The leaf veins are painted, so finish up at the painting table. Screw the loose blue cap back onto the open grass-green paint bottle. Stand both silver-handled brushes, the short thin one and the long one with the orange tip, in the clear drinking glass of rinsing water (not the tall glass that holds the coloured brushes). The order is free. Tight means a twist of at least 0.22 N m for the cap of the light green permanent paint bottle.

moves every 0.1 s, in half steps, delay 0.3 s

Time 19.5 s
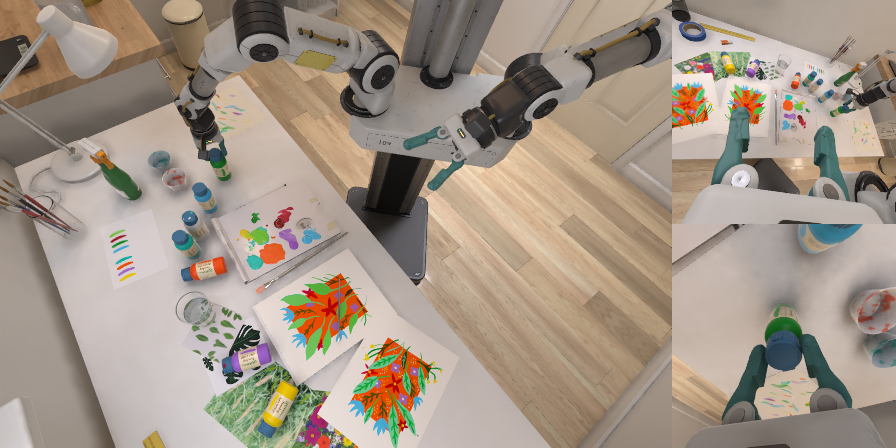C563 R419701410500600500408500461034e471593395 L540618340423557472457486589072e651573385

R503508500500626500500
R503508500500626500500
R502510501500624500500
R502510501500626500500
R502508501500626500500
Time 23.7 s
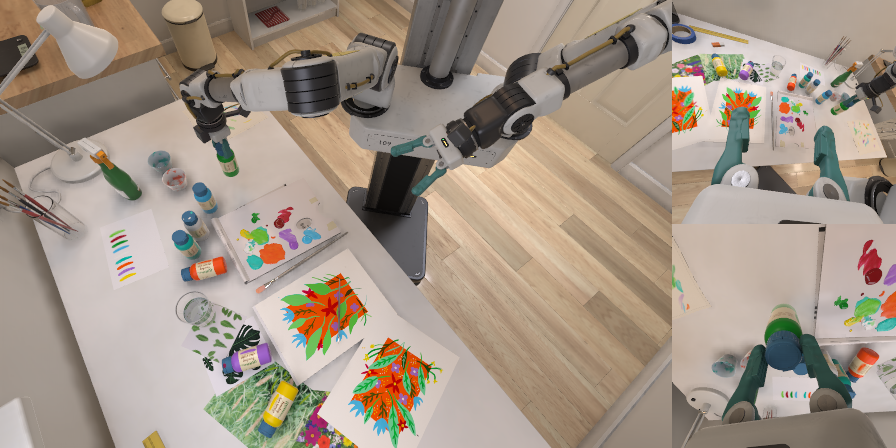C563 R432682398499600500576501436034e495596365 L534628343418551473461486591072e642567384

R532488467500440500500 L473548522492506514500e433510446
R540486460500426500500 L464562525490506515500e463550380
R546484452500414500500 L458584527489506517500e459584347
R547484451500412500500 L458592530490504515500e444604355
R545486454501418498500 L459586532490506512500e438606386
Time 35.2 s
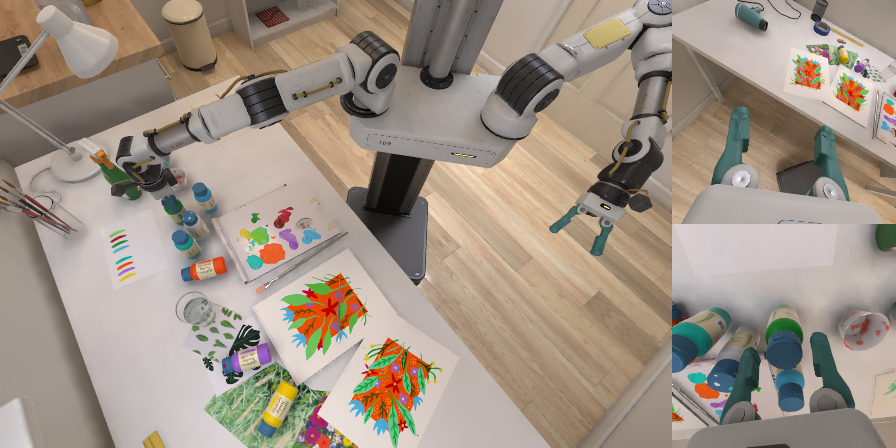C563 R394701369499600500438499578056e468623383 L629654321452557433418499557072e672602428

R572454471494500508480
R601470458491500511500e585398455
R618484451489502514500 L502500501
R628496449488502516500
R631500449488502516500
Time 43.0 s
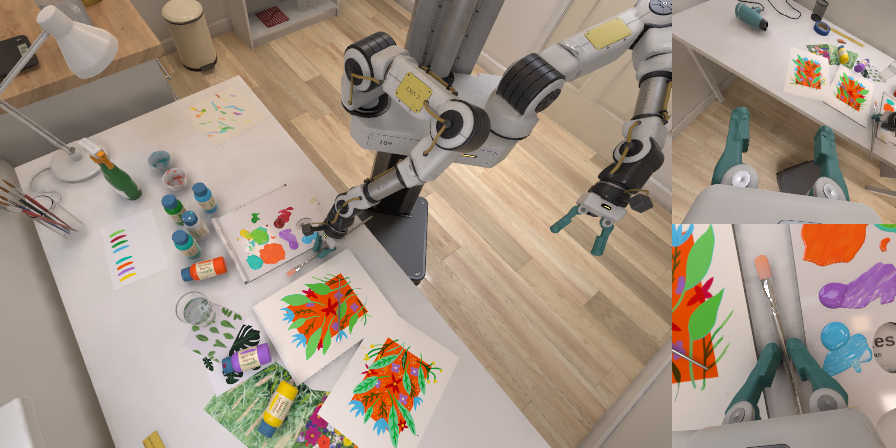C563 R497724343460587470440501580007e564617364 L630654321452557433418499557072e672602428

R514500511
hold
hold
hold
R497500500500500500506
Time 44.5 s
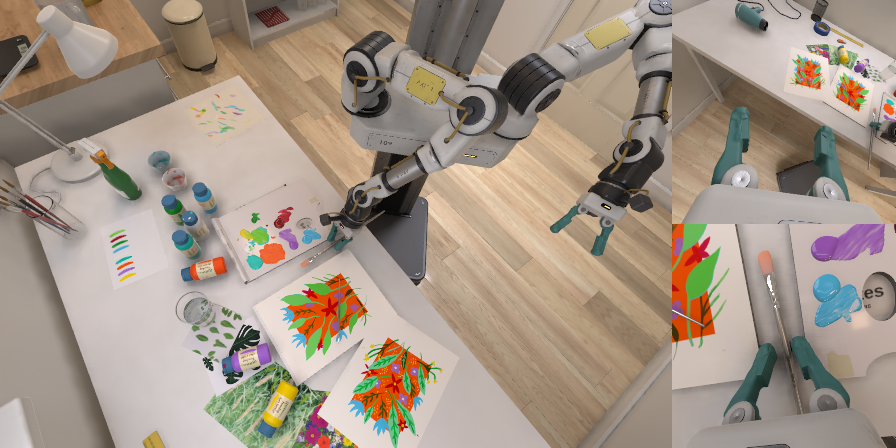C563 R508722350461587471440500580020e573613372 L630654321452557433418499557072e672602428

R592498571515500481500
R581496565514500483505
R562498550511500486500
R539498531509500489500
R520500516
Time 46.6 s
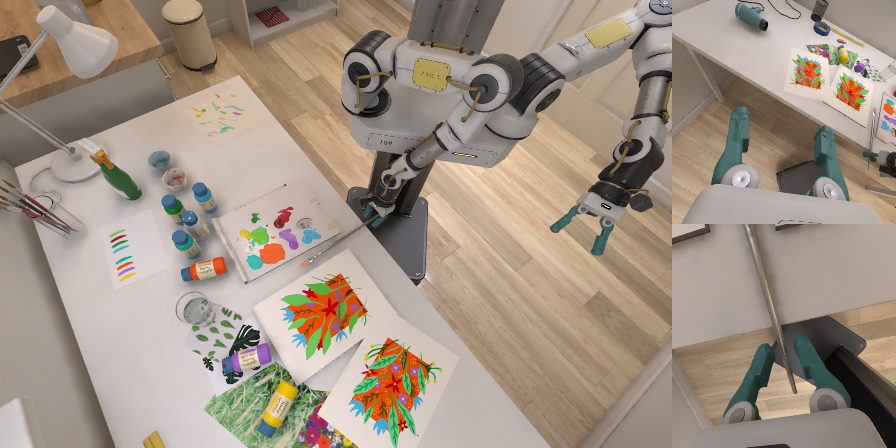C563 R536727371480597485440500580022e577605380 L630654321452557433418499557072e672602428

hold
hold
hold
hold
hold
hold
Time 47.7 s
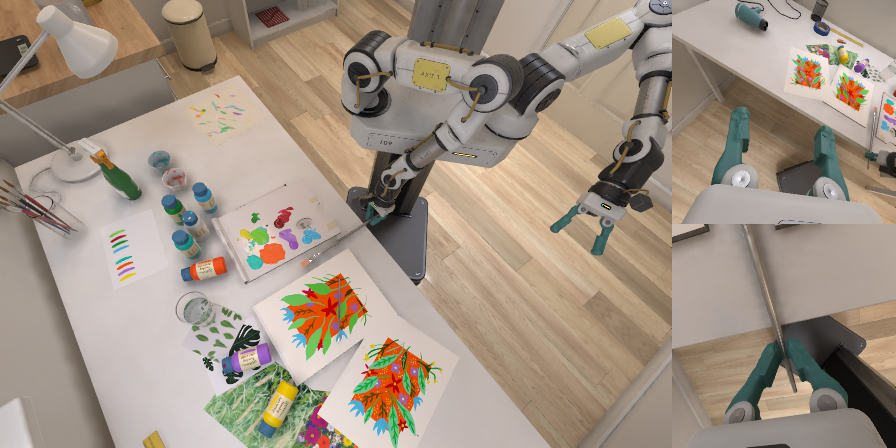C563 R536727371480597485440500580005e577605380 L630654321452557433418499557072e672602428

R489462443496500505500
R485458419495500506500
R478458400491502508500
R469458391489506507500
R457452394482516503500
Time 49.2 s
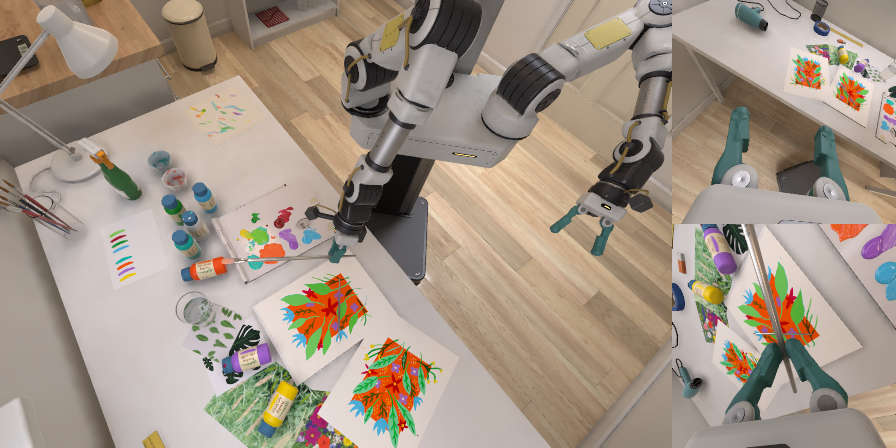C563 R503688323473586457492542590005e544576376 L629654321452557433418499557072e672602429

R407412441461546466500
R404410441460544463500
R404410441462542462500
R405410439463540460500
R405408439463538457500
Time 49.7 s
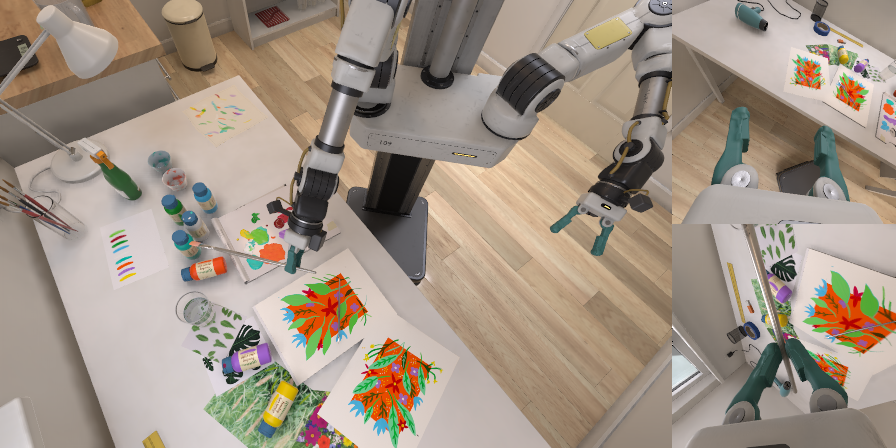C563 R481666308474577441539564566005e520568384 L629654321452557433418499557072e673602429

R407412441462536454500
R405416439461536453500
R402426437459536449500
R402440434458534446500e418566496
R405458439462532449500e430574485
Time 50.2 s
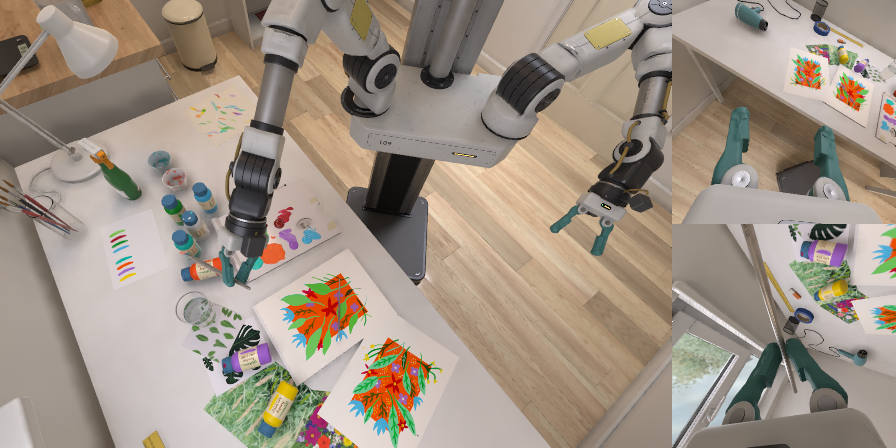C563 R458645294477565428577557527005e495570394 L629654321452557433418499557072e673602429

R418472445466526453500e443574478
R442488461475518464500
R463494473483512476500
R483500486492506488500
hold
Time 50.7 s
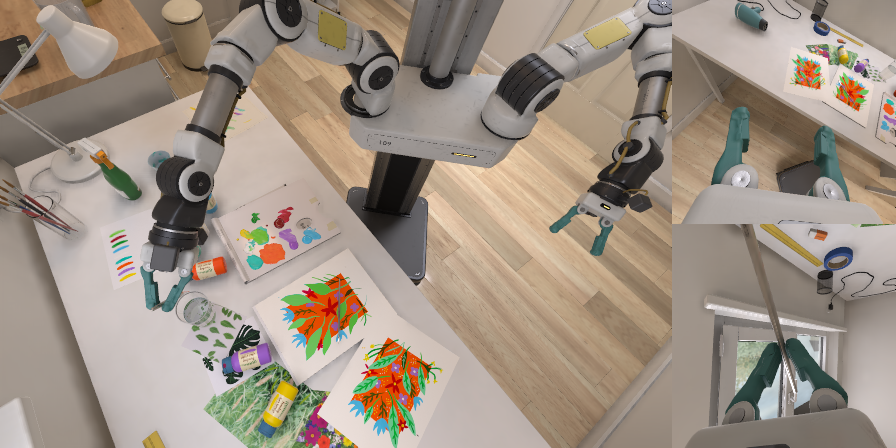C563 R435633279480551416597523491005e477585393 L629654321452557433418499557072e672602429

R503500500498500499500
hold
hold
hold
R502500501
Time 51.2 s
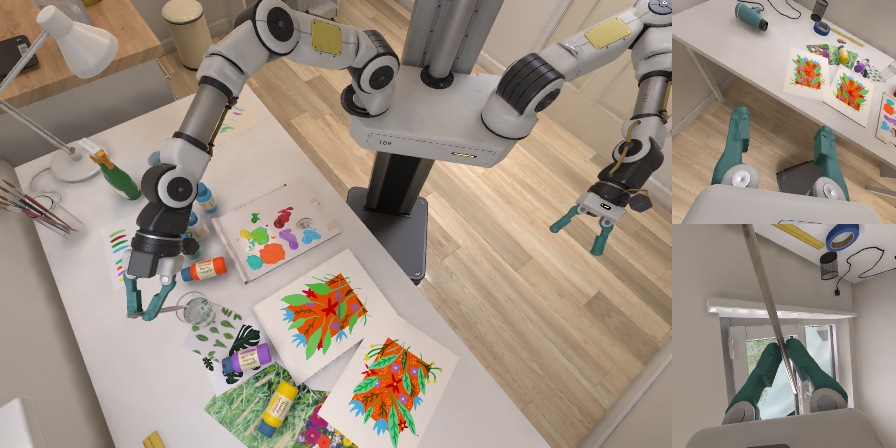C563 R431633277480547414598515486005e474591391 L629654321452557433418499557072e672602429

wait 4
R503496502
hold
hold
hold
R500506503
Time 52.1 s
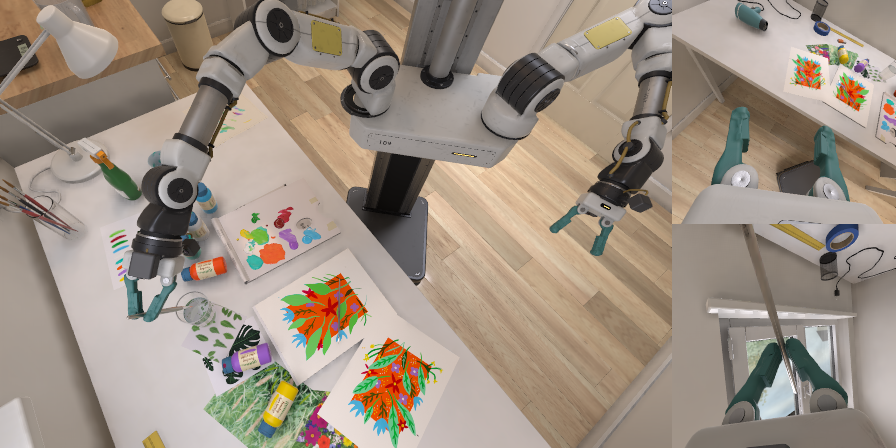C563 R431633277480547414598515486005e474591391 L629654321452557433418499557072e672602428

R500518503
R500534503502502501500
R499548504503502502500
R499558504503500502500
R499564504504500501500
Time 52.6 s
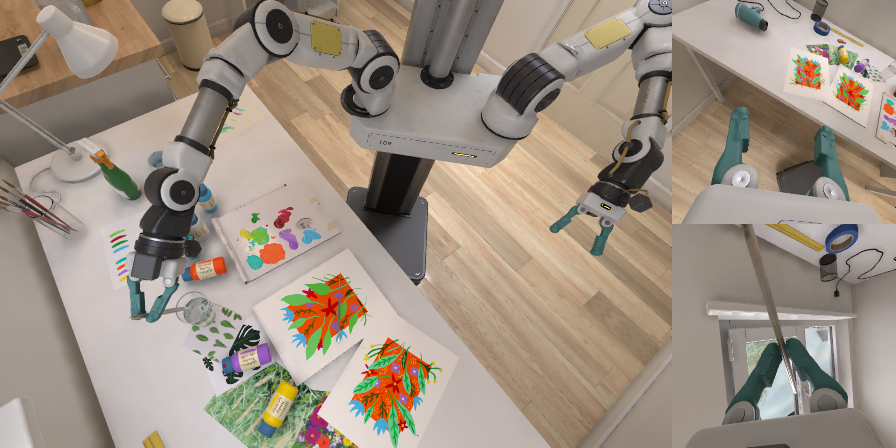C563 R431635277480547414598515486005e473592391 L629654321452557433418499557072e672602428

R499564504506500502500
R499560504505500504500
R499554502505500504500
R501548498506500502500
R504540495506500502500
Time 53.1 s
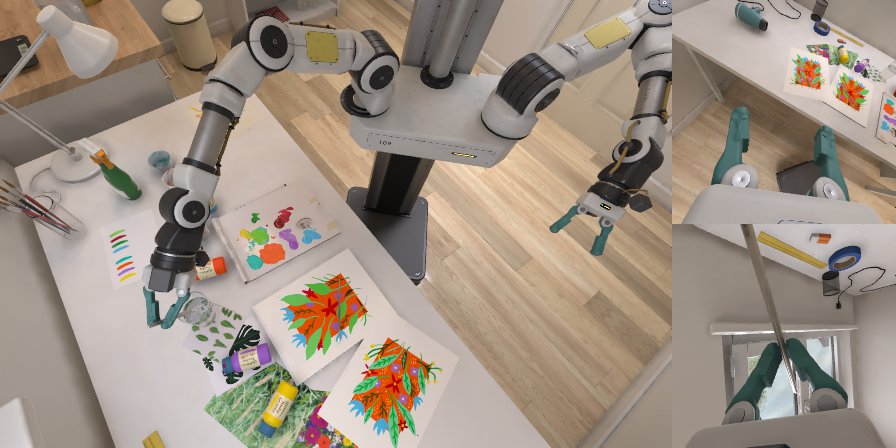C563 R431650277479550416598517486005e471597389 L629654321452557433418499557072e672602428

R505534494506500502500
R505528494506500502500
R505524494506500502500
R504518495
R502512497503502502529
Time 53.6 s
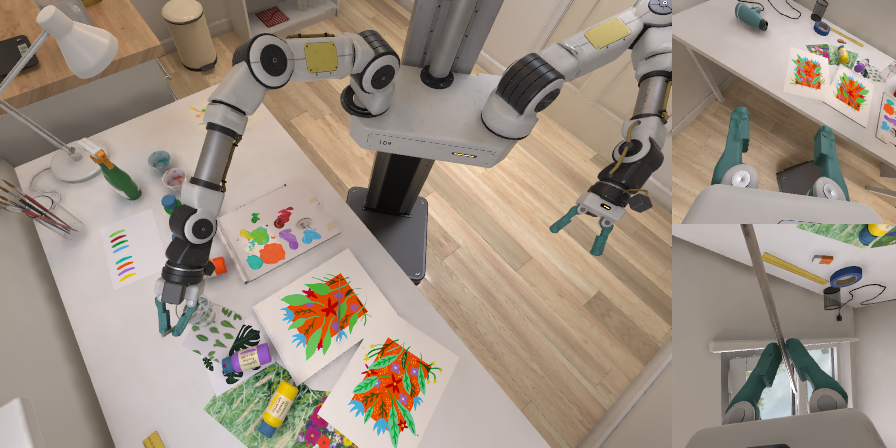C563 R431662276478554418597520487005e471603385 L629654321452557433418499557072e672602428

R500504500
hold
hold
hold
hold
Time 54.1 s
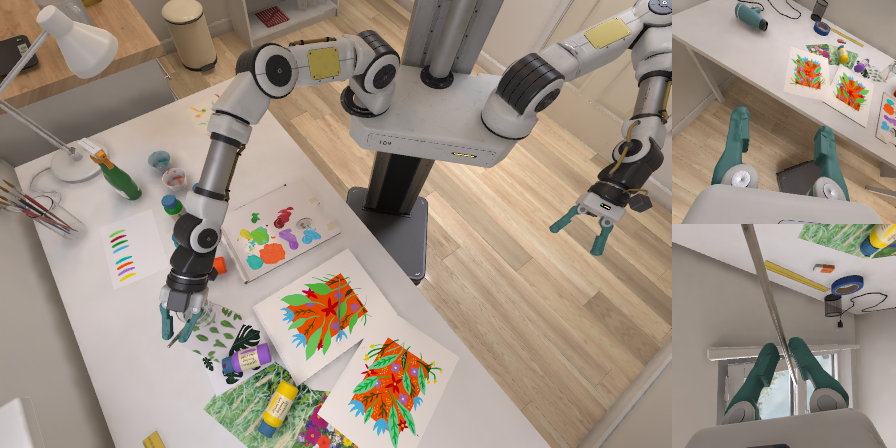C563 R432665274477556420597521487022e473604381 L629654321452557433418499557072e672602429

R502498504
R503494512
R504488524500500500503
R509478543
R513470557500500500505
R515466568
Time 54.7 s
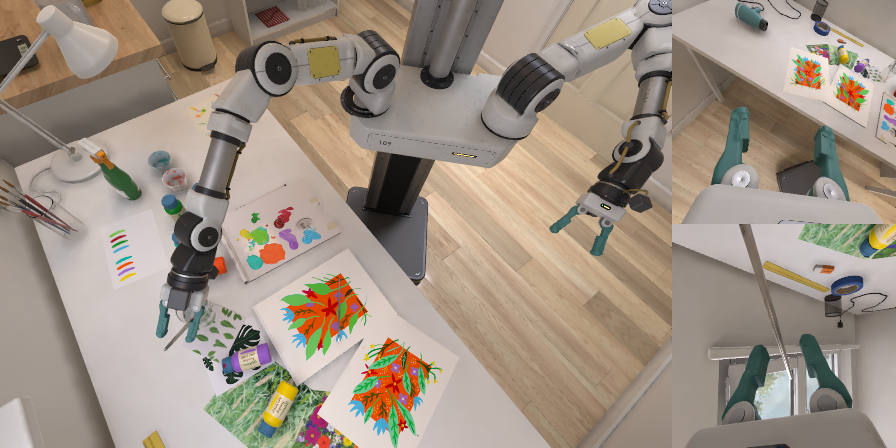C563 R432665276477556420597521487035e473604382 L629654321452557433418499557072e672602429

R515468568
R513476554
R508484535
R503490518
hold
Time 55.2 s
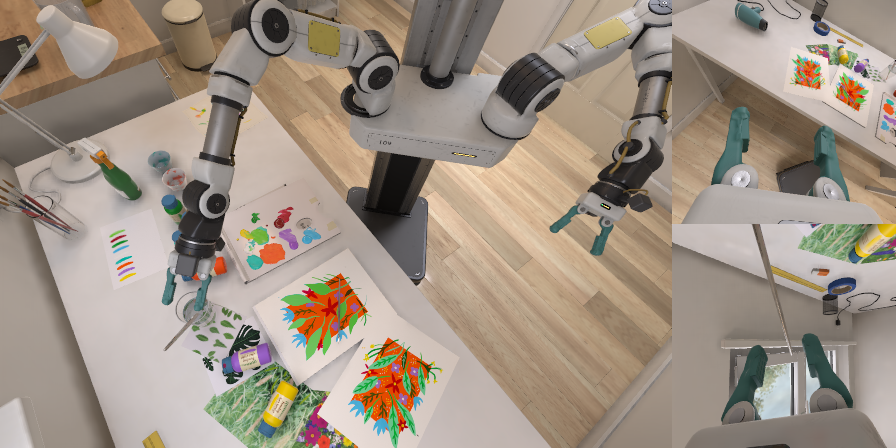C563 R435658290476556420597522486040e472592393 L629654321452557433418499557072e672602429

hold
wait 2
R516504503505496507500
R533512503514490514532
R563524504527482527500
R585534506538476536500
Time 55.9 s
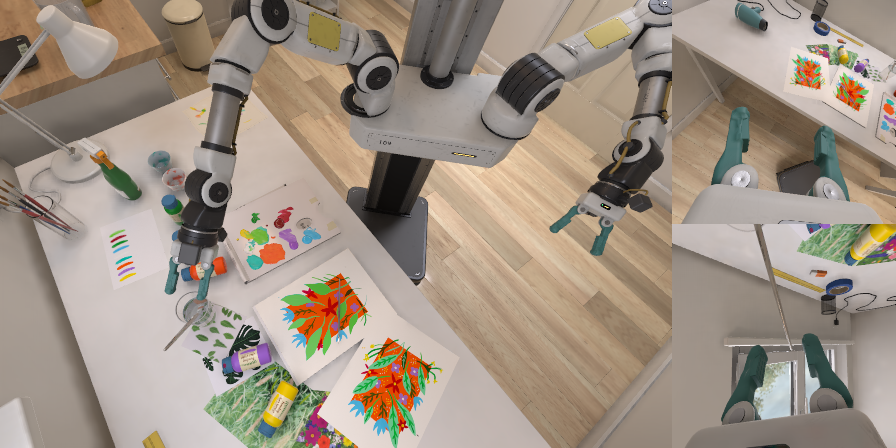C563 R436657293477556420597521487040e472589398 L629654321452557433418499557072e672602428

R605540507547470543500
R612542510552468547500
R619546511557462548500
R625552510561456546500
R622562511564452541500
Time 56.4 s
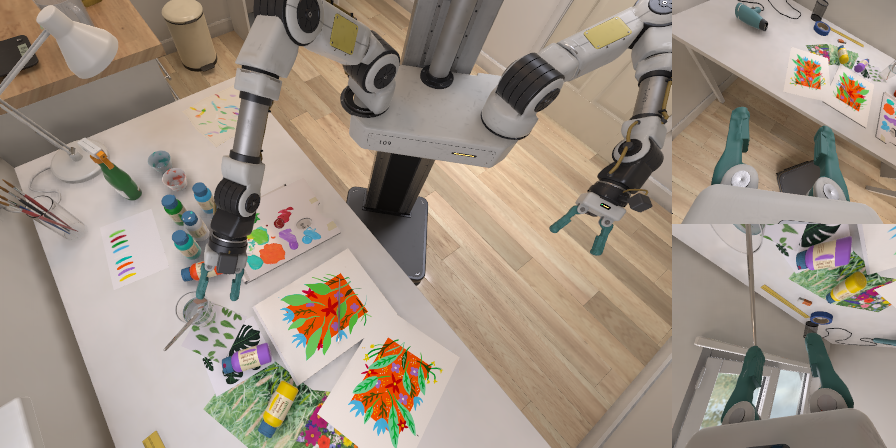C563 R451664293475568431590543510057e488580386 L629654321453557433418499557072e672602428

R622574511568448539500
R615584513569446535500
R611592512569444529500
R604596511565444521500
R595596512563446514500
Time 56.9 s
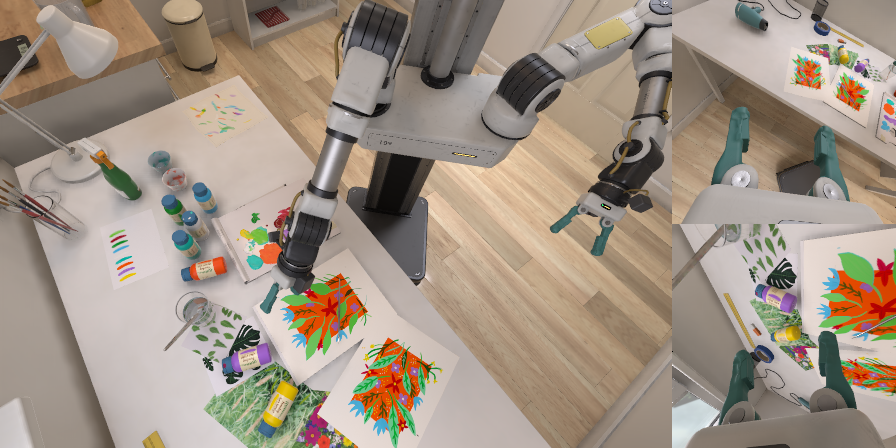C563 R480678295468586459557552564072e520580369 L629654321452557433418499557072e672602428

R574596510554454510500
R547592509542466505500
R519584508526478503500
R496570505513488500500
R488552503
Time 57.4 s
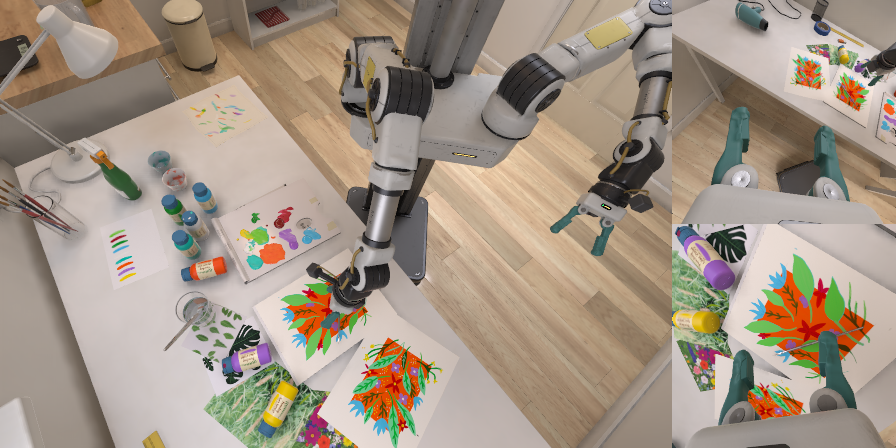C563 R504701297463593493512513598072e530598357 L630654321452557433418499557072e672602429

R486534502
R492518501
hold
hold
hold
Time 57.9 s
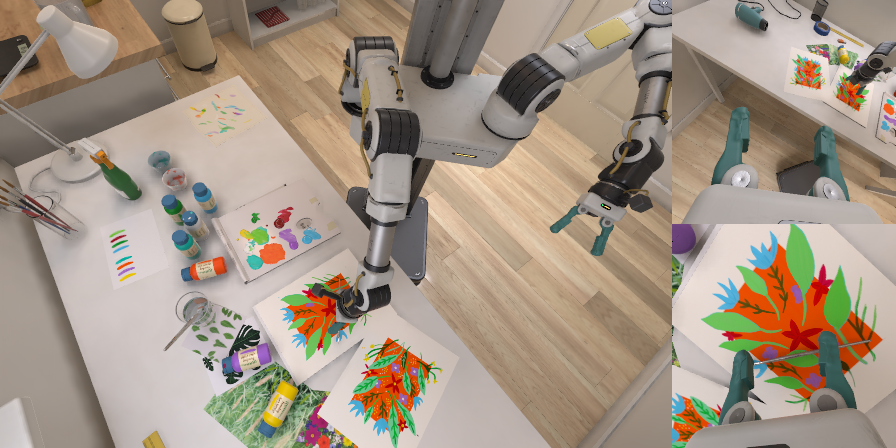C563 R506717298463593501501500600072e529613352 L629654321452557433418499557072e672602429

hold
hold
hold
R496500502
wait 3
R499500502
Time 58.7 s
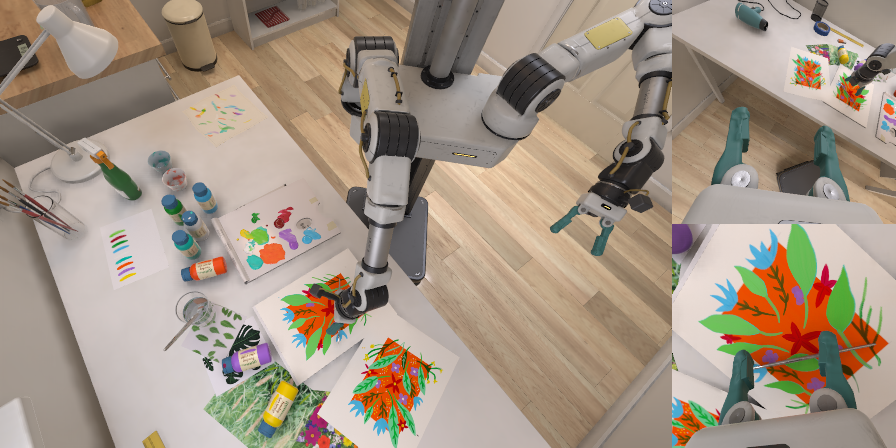C563 R505719298463593500502500600072e529614352 L630654321452557433418499557072e672602429

R497504500
R496508499500502500500
R497510500
R499510502
R499512502
R499510502
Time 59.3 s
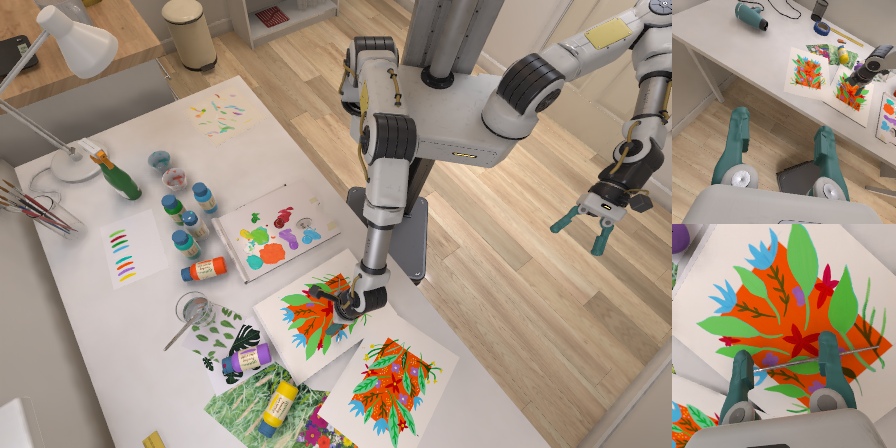C563 R504720298463593501502500600072e528615352 L629654321452557433418499557072e672602429

R499510502500500500500
R499510502
R499508502
R499504502
R499502502
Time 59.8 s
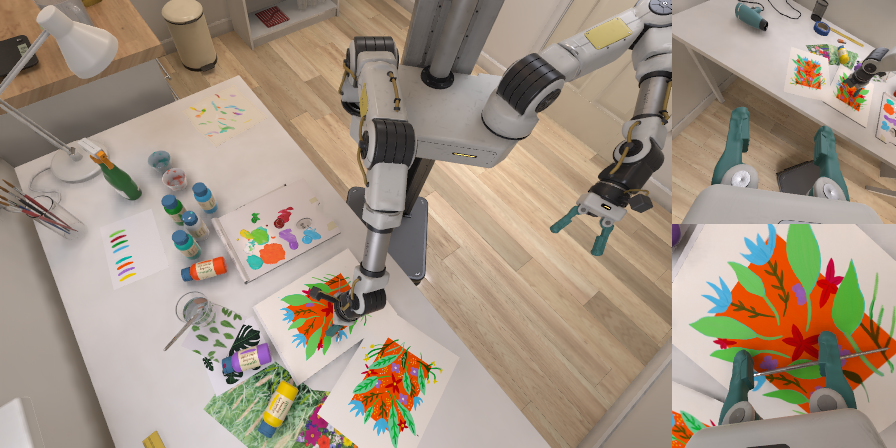C563 R504723298462593501502500600072e528618352 L629654321452557433418499557072e672602429

R499504502
R499506502
R499498502
hold
hold
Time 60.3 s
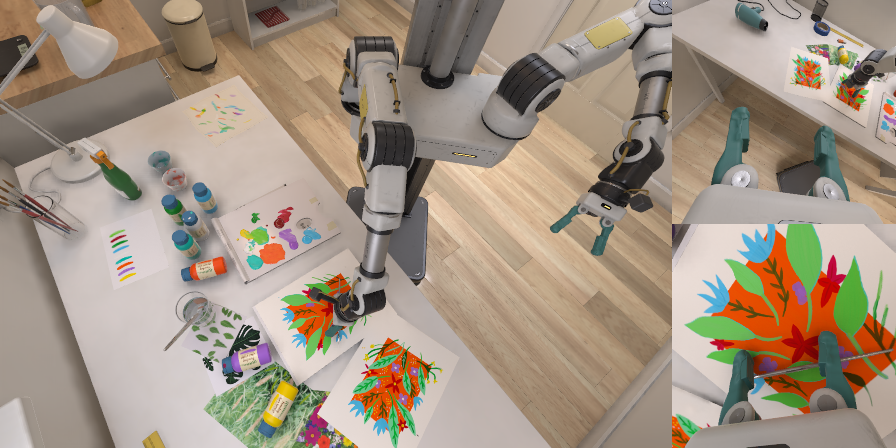C563 R504724298462593501502500600072e528619351 L630654321452557433418499557072e672602429

hold
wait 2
R505498504
R511498506
R519498508
R527498508
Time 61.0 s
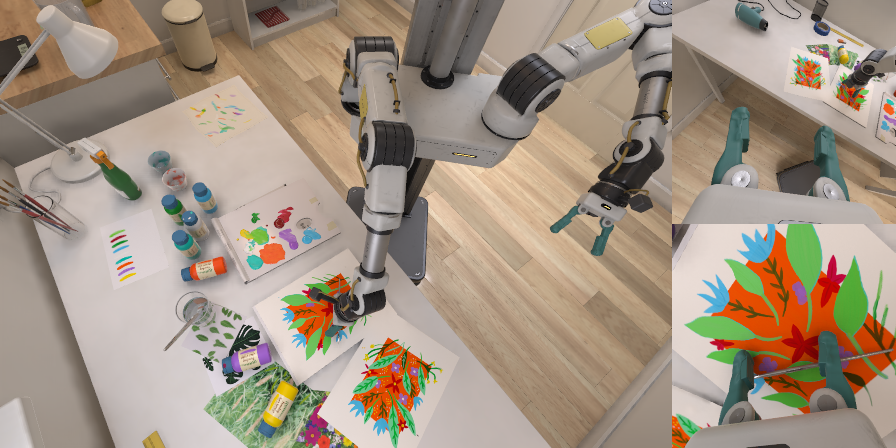C563 R504724298462593501502500600072e528619351 L629654321452557433418499557072e672602429

R534498512
R540498514
R543498514
R543498514
R541498513
